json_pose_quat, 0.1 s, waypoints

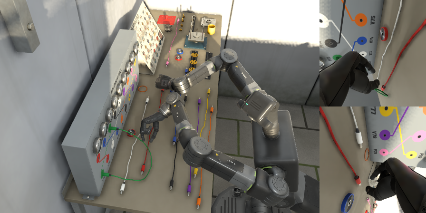R 622 -386 57, 4 -77 -64, 100 1 5, 9, tips 15 30 124, 15 64 125, 7 43 74, -10 40 66, -22 39 59. L 636 14 60, 3 77 -64, -100 0 -4, 9, tips 15 -30 124, 15 -64 126, 6 -43 74, -10 -40 66, -21 -39 59. Base. Camera 429 893 1182, 12 -70 -71, -99 -16 0
{"right": {"position": [0.622, -0.386, 0.057], "rotation": [0.317, 0.645, 0.636, -0.280], "gripper": 0.009, "thumb": [0.015, 0.030, 0.124], "index": [0.015, 0.064, 0.125], "middle": [0.007, 0.043, 0.074], "ring": [-0.010, 0.040, 0.066], "little": [-0.022, 0.039, 0.059]}, "left": {"position": [0.636, 0.014, 0.060], "rotation": [0.313, -0.649, 0.632, 0.285], "gripper": 0.009, "thumb": [0.015, -0.030, 0.124], "index": [0.015, -0.064, 0.126], "middle": [0.006, -0.043, 0.074], "ring": [-0.010, -0.040, 0.066], "little": [-0.021, -0.039, 0.059]}, "base": [0.000, 0.000, 0.000]}

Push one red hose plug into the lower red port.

{"right": {"position": [0.628, -0.390, 0.022], "rotation": [0.319, 0.643, 0.639, -0.278], "gripper": 0.008, "middle": [0.006, 0.044, 0.074], "ring": [-0.010, 0.041, 0.065], "little": [-0.022, 0.039, 0.060]}, "left": {"position": [0.637, 0.014, 0.060], "thumb": [0.014, -0.030, 0.124], "index": [0.015, -0.065, 0.125], "little": [-0.021, -0.040, 0.058]}}
